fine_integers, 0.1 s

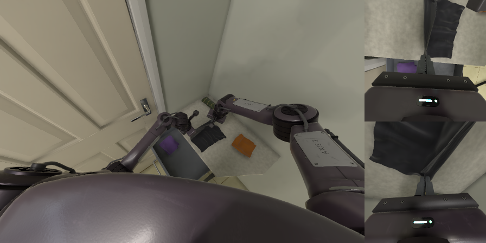R 625 -134 867, 26 3 -96, 30 95 12, 2. L 489 9 920, 27 -27 -93, -71 -71 0, 2. Base. Head 9 57. Camera 126 10 1597, 53 8 -84, 15 -99 0
62549,-13421,86701,4680,28428,1110,225,48936,879,91955,27236,-11254,5364,187,0,0,0,1524,9982

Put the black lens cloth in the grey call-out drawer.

62607,-13538,86687,4781,28376,1057,47,48973,1029,92014,27204,-11337,5371,453,-4,2,0,1530,9976
